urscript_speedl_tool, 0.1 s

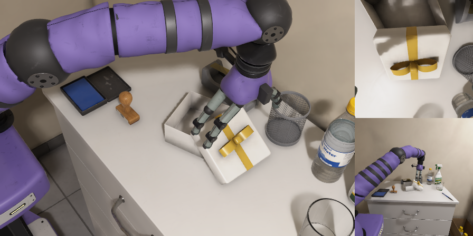R 117 609 534, -5 99 9, 82 0 58, 126, tips 18 -88 138, 18 88 138, -18 88 138, -18 -88 138. Camera 739, 0 75 66, 100 0 0

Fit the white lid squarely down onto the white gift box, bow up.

speedl(in_tool([0.009, 0.001, 0.015, 0.00, 0.00, 0.00]), a=5)
rq_move(0)
set_thumb([0.000, 0.000, 0.000])
set_index([0.000, 0.000, 0.000])
set_middle([0.000, 0.000, 0.000])
set_ring([0.000, 0.000, 0.000])
